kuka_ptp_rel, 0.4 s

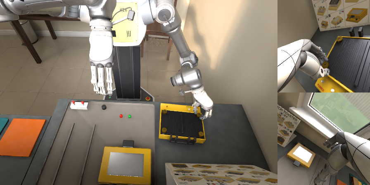R joints 106 39 -67 98 -104 94 -100, 562 37 442, 0 0 -100, 100 0 0, 104, tips 9 -10 133, 25 112 135, 7 113 135, -11 113 131. L joints -4 32 -6 128 -2 -101 64, 454 454 69, 0 0 -100, -64 -77 0, 21, tips 15 -32 134, 26 -69 135, 7 -68 135, -11 -43 71. Torso joints 723. Base. Camera 949 150 836, -64 -3 -77, -4 100 0

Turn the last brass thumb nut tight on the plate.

R: PTP_REL {A1 -0.07, A2 0.06, A3 -0.01, A4 -0.06, A5 -0.01, A6 -0.07, A7 -0.11}
L: PTP_REL {A1 -0.05, A2 -0.17, A3 -0.15, A4 -0.24, A5 -0.27, A6 0.20, A7 0.14}
L: GRIP(4.3)
L: SET_thumb({thumb_x -0.1, thumb_y -2.6, thumb_z -1.1})
L: SET_index({index_x -0.3, index_y 1.2, index_z -0.2})
L: SET_middle({middle_x 0.0, middle_y 0.8, middle_z -0.6})
